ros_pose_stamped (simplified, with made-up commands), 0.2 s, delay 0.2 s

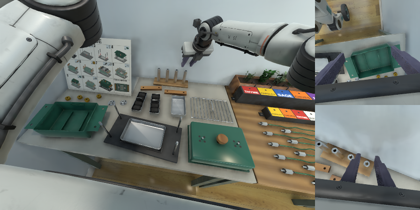R 755 -62 948, 53 15 -84, 26 -97 0, 38. L 231 454 1061, 0 0 -100, 0 100 0, 128. Base. Head 9 51. Camera 145 12 1298, 62 10 -77, 16 -99 0
right_pose: {position: {x: 0.7551, y: -0.0623, z: 0.9477}, orientation: {x: -0.950, y: -0.125, z: -0.282, w: 0.039}}
right_gripper: {position: 0.0382}
left_pose: {position: {x: 0.2309, y: 0.4545, z: 1.0611}, orientation: {x: 0.001, y: 1.000, z: 0.001, w: 0.000}}
left_gripper: {position: 0.1280}
base: {forward: 0.0000, left: 0.0000, turn_left: 0.000}
head: {pan: 0.159, tilt: 0.886}

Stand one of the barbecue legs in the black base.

right_pose: {position: {x: 0.7531, y: -0.0629, z: 0.8989}, orientation: {x: -0.950, y: -0.126, z: -0.282, w: 0.039}}
base: {forward: -0.0002, left: 0.0000, turn_left: 0.000}
